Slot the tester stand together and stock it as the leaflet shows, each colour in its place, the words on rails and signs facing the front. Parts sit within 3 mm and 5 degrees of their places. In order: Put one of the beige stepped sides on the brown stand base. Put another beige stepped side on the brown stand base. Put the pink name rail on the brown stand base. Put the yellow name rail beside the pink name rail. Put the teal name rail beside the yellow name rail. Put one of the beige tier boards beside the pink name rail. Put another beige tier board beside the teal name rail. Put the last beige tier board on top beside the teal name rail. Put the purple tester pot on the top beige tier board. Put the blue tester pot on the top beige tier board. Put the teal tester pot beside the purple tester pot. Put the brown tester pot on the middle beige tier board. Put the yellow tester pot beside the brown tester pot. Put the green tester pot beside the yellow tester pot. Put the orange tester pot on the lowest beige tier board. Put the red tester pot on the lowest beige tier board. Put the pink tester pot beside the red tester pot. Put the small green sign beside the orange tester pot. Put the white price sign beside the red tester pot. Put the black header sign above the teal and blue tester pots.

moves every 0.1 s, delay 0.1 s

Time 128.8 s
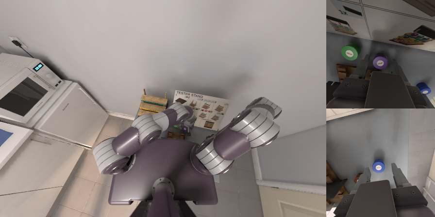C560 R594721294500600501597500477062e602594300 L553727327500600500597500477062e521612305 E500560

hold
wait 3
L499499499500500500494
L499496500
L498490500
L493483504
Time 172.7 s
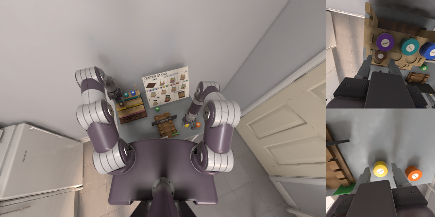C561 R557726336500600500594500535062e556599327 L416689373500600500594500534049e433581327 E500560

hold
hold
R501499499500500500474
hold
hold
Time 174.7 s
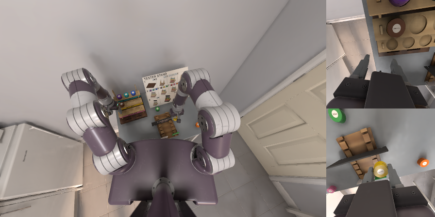C561 R525699342501600500597499523040e532575320 L412695351501600500600499504062e427577320 E500560

R447491508500505501500
R446494508500505501500
R445494509500504501500
R445494509500504501500
R445493508500505501500
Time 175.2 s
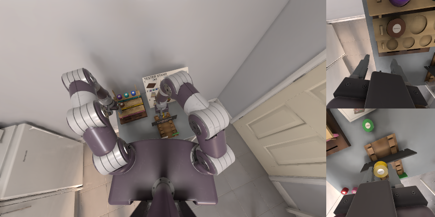C561 R495695347501600500599499514040e517578316 L412696351500600500600500504062e427577320 E500560

R445493508500505501500
R446493508501504501500
R449494508501504501500
R453495507500504501500
R461496506500504501500
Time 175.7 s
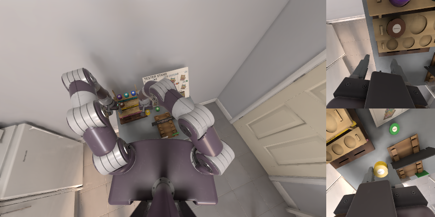C561 R470693350501600500600499507040e504586314 L412696351500600500600500504062e427577320 E500560

R470498505
R483503503
R493506501
R499504499
R500501499500501500500
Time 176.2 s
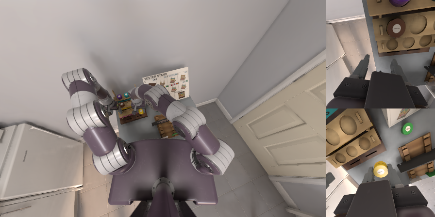C561 R461694352500600500600500505040e500593313 L412696351501600500600499504062e427577320 E500560

hold
R501499499
hold
hold
R502499499
R502498499 L502499499
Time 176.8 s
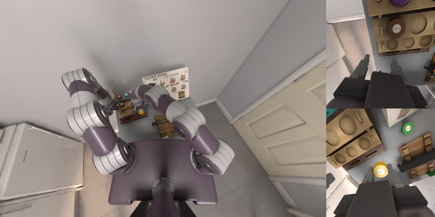C561 R461694352501600500600499504040e500593314 L412696351501600500600499504062e427577320 E500560

R502498499
hold
hold
hold
B504499504
B513498516
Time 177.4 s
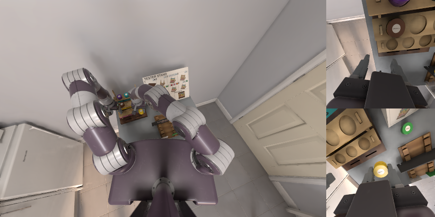C560 R462694353501600500600499504040e500593314 L412695351501600500600499504062e428577321 E500560

B527496532
L501500502 B540495546
B549494557
B553493563
B552493562
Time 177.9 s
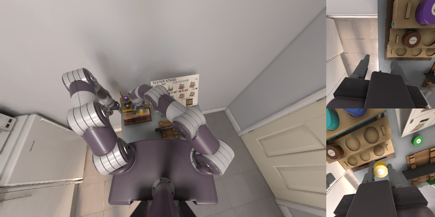C561 R461694352501600500600499504040e500593310 L412696350501600500600499504062e428577319 E500560

B547494555
B537495543
B524497528
B510499512
hold
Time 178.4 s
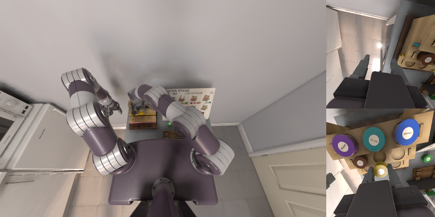C561 R462694351501600500600499504040e500592311 L412696349501600500600499504062e427577318 E500560

hold
hold
hold
hold
hold
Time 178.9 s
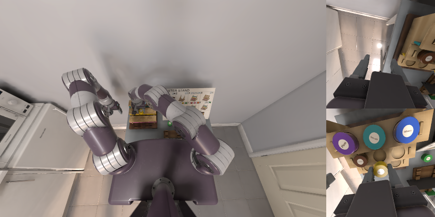C561 R462694352501600500600499504040e500593313 L412696351501600500600499504062e427577320 E500560

hold
hold
hold
hold
R501501502
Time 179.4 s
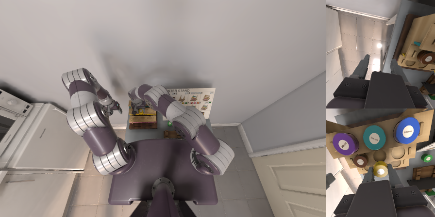C561 R462694352501600500600499504040e500593314 L412696351501600500600499504062e427577321 E500560

R501503505
R501505509
R501505511
R501505509500500501500
R501503505
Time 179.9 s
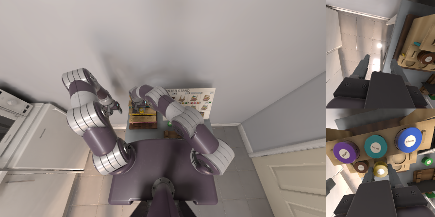C561 R462697357500600499600500504040e500598316 L412696350501600500600499504062e427577320 E500560

hold
R501499500
hold
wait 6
R502501501
R502503503
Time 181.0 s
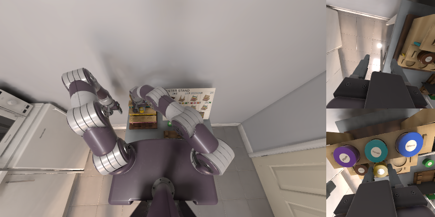C561 R462698358500600500600500504040e500599317 L412696351501600500600499504062e427577320 E500560

R502503502
R502502500
hold
R501500499
R501501499
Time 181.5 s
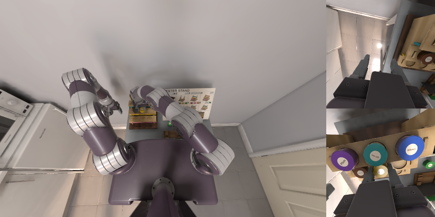C561 R462699358500600500600500504040e501601317 L412696350501600500600499504062e427577320 E500560

R501503499
R501504499
R501503499
R501502498
hold
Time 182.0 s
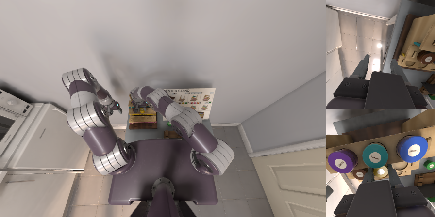C561 R462701358500600500600500504040e500602317 L412696350501600500600499504062e427577320 E500560

hold
hold
R501499499501500500510
R501499499501500500509
hold
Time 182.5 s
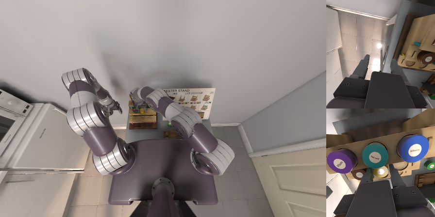C561 R462701358500600500600500504049e500602317 L412696350501600500600499504062e427577320 E500560

hold
R501497499 L501499498
R501492499 L503500494
R502486499 L506500489
R508482499 L513502483
R516481499 L520503479
